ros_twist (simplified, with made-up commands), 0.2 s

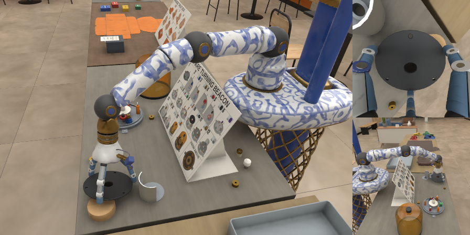R 695 273 43, 11 27 -96, 97 17 16, 142, tips 0 -83 146, 70 38 147, -72 39 145. Base. Camera 635 848 722, -20 -77 -60, -97 23 4

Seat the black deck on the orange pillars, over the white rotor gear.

twist: {linear: {x: 0.001, y: -0.002, z: 0.034}, angular: {x: 0.00, y: 0.00, z: 0.00}}
gripper: {position: 0.132}
thumb: {thumb_x: 0.000, thumb_y: 0.000, thumb_z: 0.000}
index: {index_x: 0.000, index_y: 0.000, index_z: 0.000}
middle: {middle_x: 0.000, middle_y: 0.000, middle_z: 0.000}
cmd_vel: {linear: {x: 0.000, y: 0.000}, angular: {z: 0.00}}
